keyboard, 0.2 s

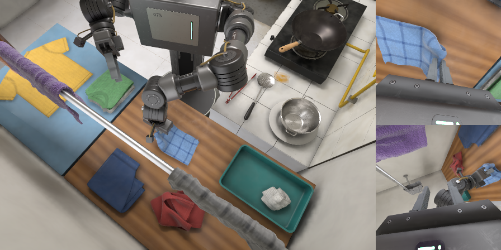R -224 578 397, 26 42 -87, -11 91 41, 45. L -129 897 344, -6 100 3, -87 -7 49, 8. Base. Camera 1751, -1 93 38, 100 1 0

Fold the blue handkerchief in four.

L> a10 f12 w5 k1 l2 x4
